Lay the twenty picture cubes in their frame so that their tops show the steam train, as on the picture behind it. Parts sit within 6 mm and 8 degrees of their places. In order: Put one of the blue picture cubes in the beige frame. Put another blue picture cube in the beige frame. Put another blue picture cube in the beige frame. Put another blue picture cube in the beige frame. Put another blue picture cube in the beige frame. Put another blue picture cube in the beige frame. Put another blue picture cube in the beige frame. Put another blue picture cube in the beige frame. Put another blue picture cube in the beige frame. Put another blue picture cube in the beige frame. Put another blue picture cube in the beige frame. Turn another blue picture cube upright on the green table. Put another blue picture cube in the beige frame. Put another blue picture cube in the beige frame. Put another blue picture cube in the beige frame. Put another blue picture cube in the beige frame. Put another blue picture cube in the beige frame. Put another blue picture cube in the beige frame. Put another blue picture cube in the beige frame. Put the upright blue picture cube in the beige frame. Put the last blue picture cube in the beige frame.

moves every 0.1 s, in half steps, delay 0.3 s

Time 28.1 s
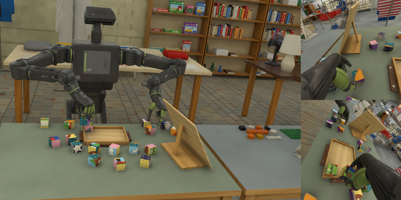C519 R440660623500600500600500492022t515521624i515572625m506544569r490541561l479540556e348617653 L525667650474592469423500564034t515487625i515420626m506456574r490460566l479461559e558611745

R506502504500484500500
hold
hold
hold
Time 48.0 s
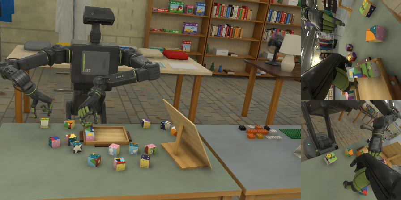C519 R385659610500600499578500562034t515513624i515580625m507543575r490541566l479539559e328619650 L442667616535581453580500560034t515487624i515420625m506456574r490459566l479461560e514607671

B540486487
B530490491
B518494494
B506498498
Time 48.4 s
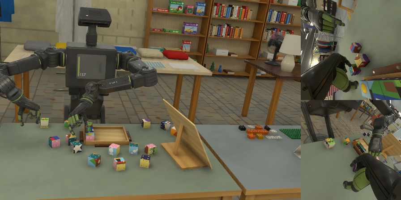C519 R378660588500600500581500558034t515513624i515580625m507543575r490541566l479539559e322619634 L434668592533581452583500556034t515487624i515420625m506456574r490459566l479461560e509607645

hold
hold
hold
hold
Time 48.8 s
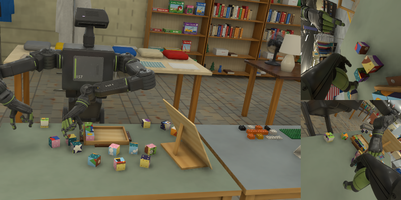C519 R375660582500600500582500557034t515513624i515580625m507543575r490541566l479539559e320618630 L432667585532581451583500555034t515487624i515420625m506456574r490459566l479461560e508607639

hold
hold
hold
hold
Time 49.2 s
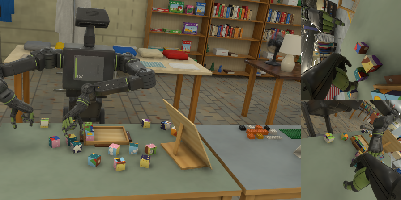C519 R375660583500600500582500557034t515513624i515580625m507543575r490541566l479539559e321619630 L432667586532581451583500555034t515487624i515420625m506456574r490459566l479461560e508607639

hold
hold
hold
hold
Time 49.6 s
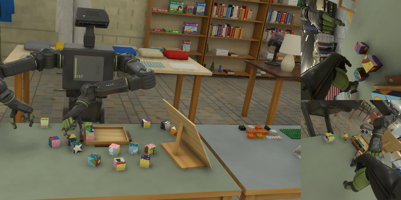C519 R375660583500600500582500557034t515513624i515580625m507543575r490541566l479539559e321619630 L432667585532581451583500555034t515487624i515420625m506456574r490459566l479461560e508607639

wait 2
L502516500
L504534498500502500500t500495500i500505500
L504542496
L504540496500502500500t500495500i500505500
L502530500t500496500i500505500
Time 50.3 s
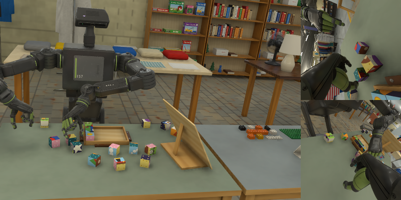C519 R375660583500600500582500557034t515513624i515580625m507543575r490541566l479539559e321619630 L432669585532581451583500555034t515487624i515420625m506456574r490459566l479461560e508608639

L502518502t500496500i500505500
Lt500496500i500505500
Lt501500500i500502500
L502498502t500498499i500504499m500500499r500500498l500500499
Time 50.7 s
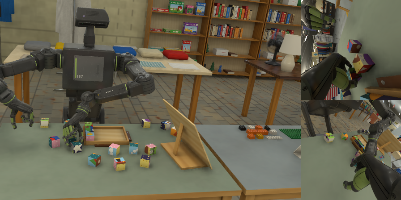C519 R375660583500600500582500557034t515513624i515580625m507543575r490541566l479539559e321619630 L432678584532581451584500554024t515481624i515427626m506456574r490459566l479461560e507614640

R504498502 L502498502502500502500m500500497r500500497l500500498
R516500504 L506492496514500510500t500496499i500504499l500500497
R530504509 L510484490528500519500m500500497r500500498
R544508511 L514478484540500525500t501496500e518486506
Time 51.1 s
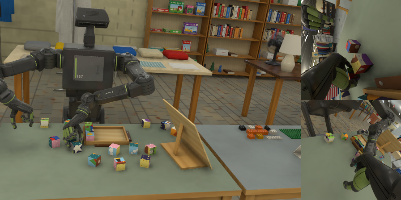C519 R375660583500600500582500557034t515513624i515580625m507543575r490541566l479539559e321619630 L432678584532581451584500554023t515481624i515429625m506456573r490459565l479461559e508615640

R554510511500498500500 L514476480547500531500r500500499e518502508
R556510513 L516478478551500533500e510512506
R562508513 L516482478551498535500e496520500
R564504513 L514488478551498535500
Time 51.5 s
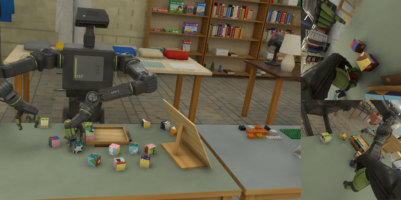C519 R384662584500600500582500558034t515513624i515580625m507543575r490541566l479539559e324620628 L434676582516596476584499554023t515481624i515429625m507456570r490460563l479461557e512612641

R568506515500498500500 L512492480551500535500
R568512515 L512498482549502533500
R564516515 L514504482541502529500
R552514513 L514506484526500519500
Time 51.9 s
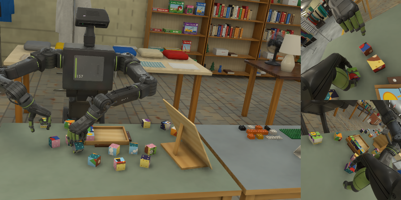C519 R397664587500600500581500559034t515513624i515580625m507543575r490541566l479539559e330622624 L437673578491598515584499555023t515481624i515429625m507456570r490460563l479461557e508619641

R536512509 L514504484
R520506506498498500500 L514506484494500496500
R508502504 L514508484486500490500
R504498502500500500500 L508504492472500481500t499496500i501503500
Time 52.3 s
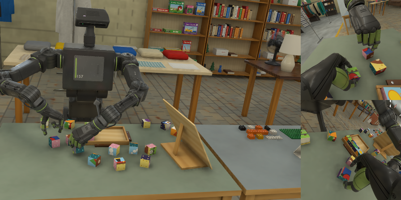C519 R409667589500600500581500559034t515513624i515580625m507543575r490541566l479539559e336625621 L439674574477591535584500554023t515481624i515429625m507456570r490460563l479461557e498624638

L502498502461500473500e556472511
Re500494498 L500496506451498469500
L498498508447498467500
L498492508462500477500
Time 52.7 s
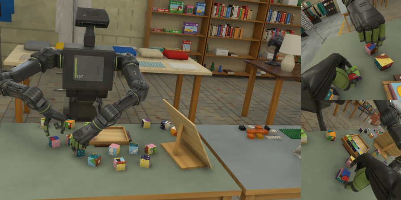C519 R410668589500600500581500559034t515513624i515580625m507543575r490541566l479539559e337626621 L441675571490598516584500554023t515480625i515429625m507456570r490460563l479461557e504621639

L498482506484502492500
L500468502
L502454502
L504446512502508500500
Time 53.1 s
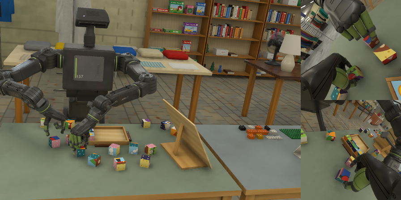C519 R410668589500600500581500559034t515513624i515580625m507543575r490541566l479539559e336625621 L441674571506599489584500554023t514480625i515428626m507456570r490460563l479461557e511613641

L504444524502518500500
L507450540502532502500
L511462556504546502500
L513480570506558502500
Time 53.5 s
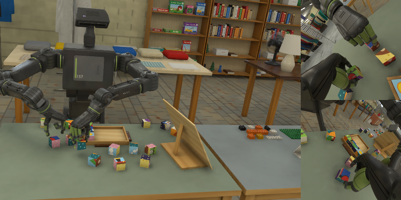C519 R410668589500600500581500559034t515513624i515580625m507543575r490541566l479539559e336625621 L441664574506599490587500549023t514480625i515428626m507456570r490460563l479461557e513609642

L514490576506566502500
L514498580508570500500e510518508
L514498582508572500500e504512504
L512498582508572500500e498510500
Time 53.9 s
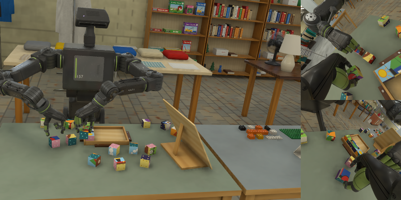C519 R410668589500600500581500559034t515513624i515580625m507543575r490541566l479539559e336625621 L443659587501600491599500510023t514480625i515428626m507456570r490460563l479461557e519611645

L514502584508572498500e496508498
L512500584506572496500t501496499e492506496
L512500584506572496500e486504492
L512498582506570496500e486500492
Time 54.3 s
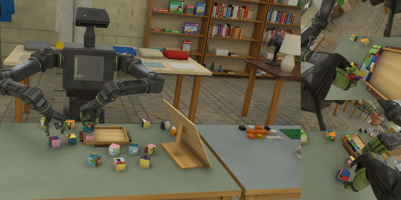C519 R410668589500600500581500559034t515513624i515580625m507543575r490541566l479539559e336625621 L446659605498600496591500458023t514480625i515428626m507456570r490460563l479461557e519613646

L514502582506570494500e486500492
L512506578506566494500e486500492
L511508570504560494500
L509508556502548494500
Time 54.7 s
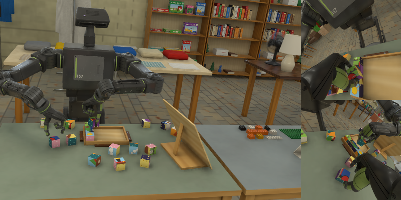C519 R410668589500600500581500559034t515513624i515580625m507543575r490541566l479539559e336624621 L449659622501600500558500418023t515480624i515428626m507456570r490460563l479461557e518613645

L507506540502534496500
L504504524502518498500
hold
L502500504500502500500
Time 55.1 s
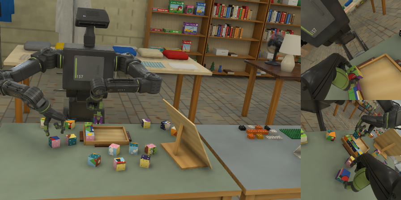C519 R410668589500600500581500559034t515513624i515580625m507543575r490541566l479539559e336625621 L451661634505600501525500403023t515480624i515428626m507456570r490460563l479461557e516614643

hold
hold
R500510502 L500508502
R500524502t500505500i500495500 L500520502500502500500t501496500i500505499m500500499r500499499l500499499
R500532502 L500532500
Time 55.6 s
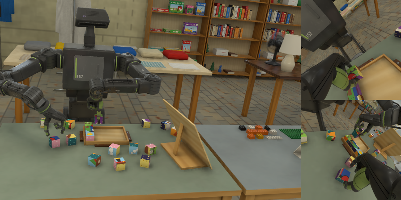C519 R410668589500600500581500559034t515513624i515580625m507543575r490541566l479539559e336625621 L451661635505600501521500402023t515480624i515428626m507456570r490460563l479461557e515614643

R500530502t500505500i500495500 L500540500
R500522502t500504500i500495500 L496542504t500495499m500500499r500500499
R500514504t500504500i500495500 L492536506l501500499
Rt500504500i500495500 L492524506
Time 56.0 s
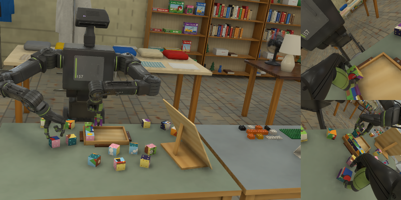C519 R409673589500600500581500559028t515517624i515576625m507543575r490541566l479539559e337627621 L451667635505600501520500402023t515480625i515429625m507456569r490459562l478460556e514618643

Rt500499500i500498500 L492514508t500496500i500504500
Rt500504499i500496499m500500499r500500499l500500499 Lt500499500i500501500l500500501
R502496500m500500497r500500497l500500498 L500496504t500501500i500499500e500492498
R502488500t500506499i500495499l501500497 L502484502t500503500i500497500
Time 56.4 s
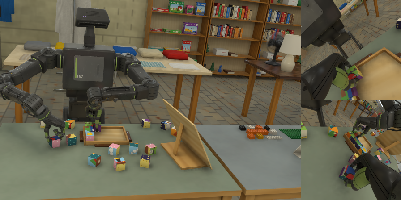C519 R409676589500600500581500559023t515520625i515572626m507543575r490541566l479539559e337628622 L450674636505600501520500402023t515480624i515429625m507456568r490459561l479460555e513622643

R502478502m500500497r500500497 L500470502t500505500i500495500
R500464504m500500497r500501498l501501498 L500448502t500506500i500492500m500500503r500500502l500500501
R502452502r500501498 L502432504t500504500i500494500m500500504l500501502
R506446500500510500500m500500498l500501499 L512424514500498500500m500500504l500501503
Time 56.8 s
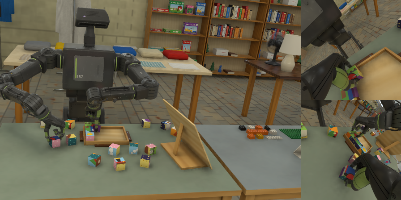C519 R410675589500600500581500559023t515520624i515572625m507543572r490540563l479539557e337628621 L449672636505600501520500402026t515482624i515427626m507456568r490459561l479460556e513619643

R514446498500520500500 L523424528500496500500m500500503r500500502e532458513
R520456496500534500500 L541436547500494500500
R528466493498548500500e486484504 L557452561500490502500r500500502
R532482491498558500500e484488506 L571476569502488502500
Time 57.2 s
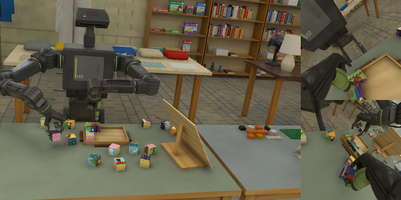C519 R410665589500600500583500555023t515520624i515572625m507543569r490541561l479540555e336624621 L450658638505600501521500402034t515487625i515420626m507457572r490459563l478461558e517612644

R536492489498564500500e486492506 L579492572502486502500
R536498489500566498500e490494504 L587500568500484500500t500499500r500501501
R536498489500566498500 L593500560500484500500
R536498489498568500500 L597500552502484502500
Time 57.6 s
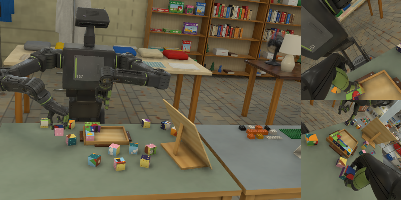C519 R416660587499600500598501521023t515520624i515572625m507543569r490541561l479540555e333621622 L463650651504600501529500404034t515487624i515420626m507457574r490459565l478461559e534609657

R536496491498566500500 L599498540500484502500
R536498491500566498500 L603498528500484500500e552490621
R534498489500568498500 L606500514500484500500
R534498487498568498500 L608500498500484500500
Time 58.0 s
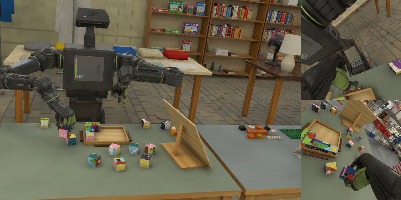C519 R423660584499600500597501478023t515520624i515572625m507543569r490541561l479540555e332620622 L481650662502600501539500408033t515487625i515420626m507457574r490460566l478461559e548610675

R534498487498568500500 L608500486500482500500
R534498489500568500500 L605498474500484500500
R532500489500566498500 L601500464500484500500
R530504489498562498500 L597504454498486498500
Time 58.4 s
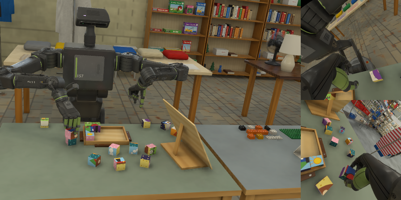C519 R432660581500600500571500429023t515520624i515572625m507543569r490541561l479540555e342620617 L507650665501600501551500414033t515487625i515420626m507457574r490460566l478461559e557608703

R524506492498554500500 L591512448498486498500e498498480
R518506496500540500500 L581524444498488498500e497500466
R510504496500526500500 L569536445498490498500e495506460
R504502498500514500500e518498496 L549536457498494498500
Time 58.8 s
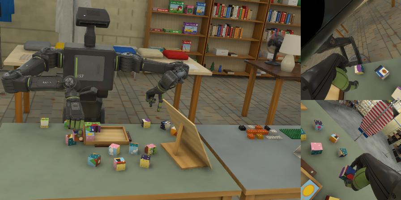C519 R439661579500600500530500405023t515520624i515572625m507543569r490541561l479540555e356622613 L529651657500600501561501421033t515487625i515420626m507457574r490460566l478461559e557608704

L529528471498496498500
L512516484
R498498502498500500500 L504506494
hold
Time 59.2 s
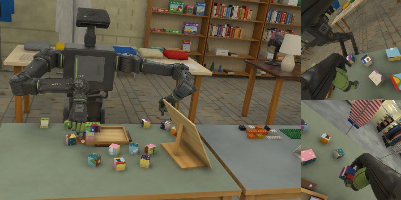C519 R442662578500600500513500401023t515520624i515572625m507543569r490541561l479540555e361622612 L543658647499600500567501425033t515487625i515420626m507457574r490460566l478461559e556609698

R498498502500500500500
hold
hold
hold
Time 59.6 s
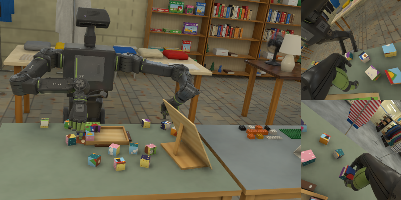C519 R442662578500600500513500401023t515520624i515572625m507543569r490541561l479540555e361622612 L544660645500600500567500426033t515487625i515420626m507457574r490460566l478461559e556609697

hold
R496498502 L496498500
R494498500 L494498500
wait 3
B499500500
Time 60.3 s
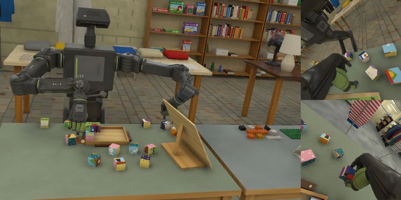C519 R441662578500600500513500401023t515520624i515572625m507543569r490541561l479540555e361622613 L544660645500600500567500426033t515487625i515420626m507457574r490460566l478461559e556609697

B492502502
L498496502 B479507507
B465511511
B454514514
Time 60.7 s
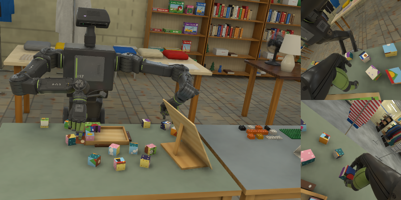C519 R441662578500600500513500401023t515520624i515572625m507543569r490541561l479540555e361622614 L544660646500600500567500426033t515487625i515420626m507457574r490460566l478461559e556609698

B447516516
R498496502 B445517517
B448516516
B456513513
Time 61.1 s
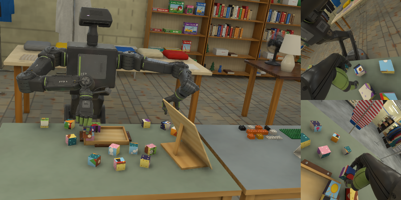C519 R448662600500600500518500402023t515520624i515572625m507543569r490541561l479540555e366622630 L548660671500600499570500429033t515487625i515420626m507457574r490460566l478461559e558609724

B468509510
B482505506
hold
hold
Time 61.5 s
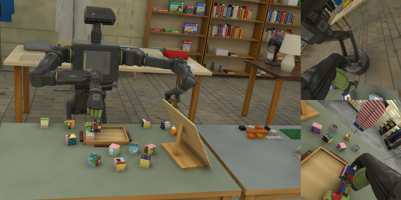C519 R454661622500600499522499402023t515520624i515572625m507543569r490541561l479540555e371622649 L551660697500600499573500432033t515487625i515420626m507457574r490460566l478461559e558609748

hold
hold
hold
hold
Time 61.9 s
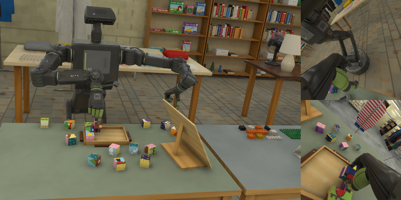C519 R454662621500600500522500402023t515520624i515572625m507543569r490541561l479540555e371622650 L551660697500600500573500432033t515487625i515420626m507457574r490460566l478461559e558609750

hold
hold
L498498500
R498498502
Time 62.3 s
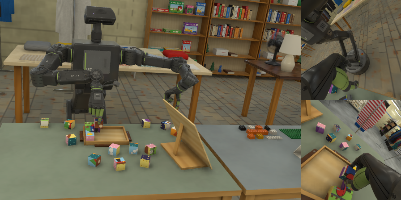C519 R455662622500600500522500402023t515520624i515572625m507543569r490541561l479540555e372622650 L551660698500600500573500432033t515487625i515420626m507457574r490460566l478461559e558609751

hold
hold
hold
R498510502500498498500t499504500i501495500 L492502484
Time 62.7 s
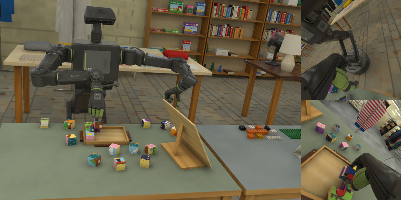C519 R455662622500600500522500402023t515520624i515572625m507543569r490541561l479540555e372622650 L551660698500600500573500432033t515487625i515420626m507457574r490460566l478461559e558609751

R500522504502498496500 L487506464
R498534504502498496500 L479510438
R498542502 L476512417
R494542500 L472516409e472504405
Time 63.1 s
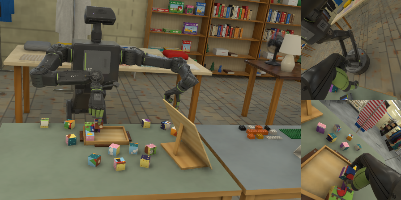C519 R455664622501600500523500403023t514520624i515571626m507543569r490541561l479540555e371623650 L550661695500600500573500432033t515487625i515420626m507457574r490460566l478461559e558610747

R490536500 L474518413e466496409
R490524500 L479516432e469498427
R490514500t501504499i501497499 L485512458e477504452
R494504502502500500500t500501500i500499500 L490504480
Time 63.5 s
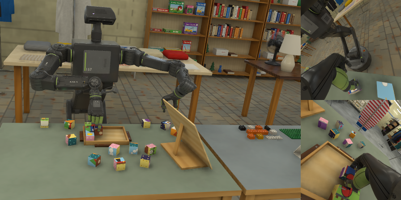C519 R454673622502600501523500403023t514520625i515571626m507543569r490541561l479540555e369627652 L545665676499600500573501432033t515487625i515420626m507457574r490460566l478461559e552611728

R498496500506500500500t500499500i500501500 L496498492
R500496498520500504500t500496500i500503500
R502488496532502509500t500495500i500505500
R504484498536502509500t500492500i500509500m500500503r500500502l500500502
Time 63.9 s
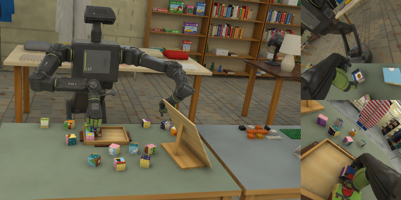C519 R453675622502600503523502403024t514519625i515572626m507543569r490541561l479540555e369628652 L543667669500600500573500432033t515487625i515420626m507457574r490460566l478461559e549611721

R502486506534500507500t501496500i500506500m500500504r500499503
R496490516520498504500t501499500m500500504
R492494524m500500503r500499503l500500502 L496496502
R491498526502500500500
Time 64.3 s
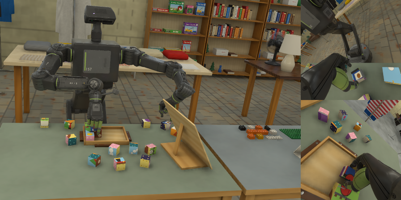C519 R454673622497597524522525406033t514513625i515579626m507543570r490541562l479540556e373626651 L543667669500600500573500432033t515487625i515420626m507457574r490460566l478461559e549612721

R492498522l500499501
R494498516
Rl500499501
R500496500
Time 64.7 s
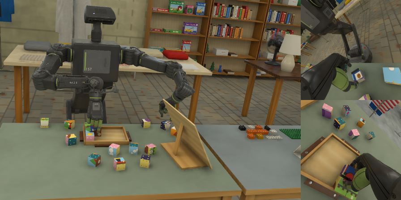C519 R453672628495595531522531407034t515513625i515581626m507543574r490540566l478540559e373626651 L543667669500600500573500432033t515487625i515420626m507457574r490460566l478461559e549611721

R500490496l501500501
R500486496
R496482498
R490474502498490498500
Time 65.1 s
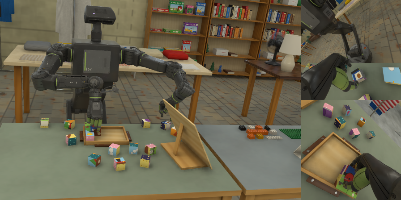C519 R453672628495595531522531407034t515513625i515581626m507543574r490540566l478539560e373626651 L543667669500600500573500432033t515487625i515420626m507457574r490460566l478461559e549612721

R482468504496478498500
R472468507496464500500e466478495
R462470509496452500500
R454480509496442498500
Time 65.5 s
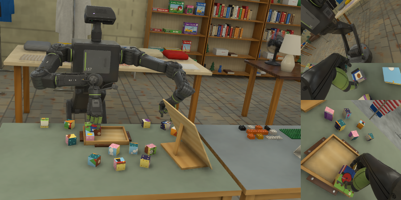C519 R451667628493596529530529409034t515513625i515581626m507543574r490540566l479539560e371624650 L543667669500600500573500432033t515487625i515420626m507457574r490460566l478461559e549612721

R450490511496434496500
R448498513496432496500
R448498513496432496500
R448498513496432496500
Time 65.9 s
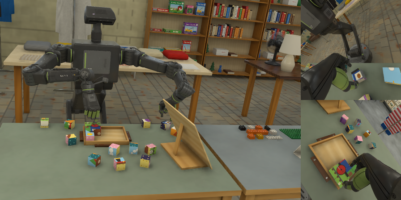C519 R442663630484597520565526428034t515513625i515581626m507543574r490540566l479539560e358621651 L543667669500600500573500432033t515487625i515420626m507457574r490460566l478461559e549612721

R446498513498432494500
R446498513498432494500
R446498513498432494500
R446500513500430494500
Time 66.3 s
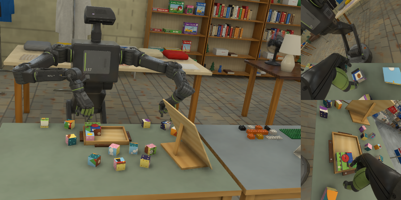C519 R431663632481598508593521469034t515513625i515581626m507543574r490540566l479539560e345622656 L543667669500600500573500432033t515487625i515420626m507457574r490460566l478461559e549612721

R446500513500432494500
R446498511502432494500
R444498511502432494500
R444498511502430494500e490492504
